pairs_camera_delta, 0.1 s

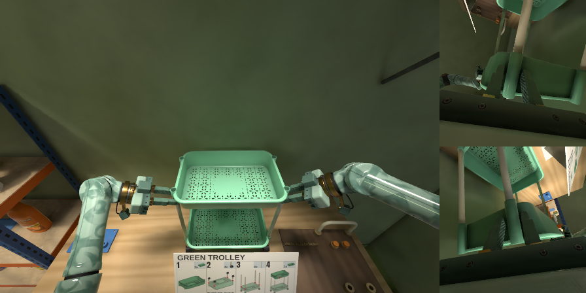R 225 163 558, -65 40 65, -39 56 -73, 29. L -157 170 558, 89 21 40, -21 -60 77, 29. Base. Head 0 38. Camera 1688, 0 -79 -61

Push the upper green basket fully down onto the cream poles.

R: position x=+13 y=+3 z=-3 rotation rx=+0.5 ry=-0.6 rz=+0.8 | L: position x=-12 y=+0 z=-2 | base forward=+0 left=+0 turn_left=+0.0
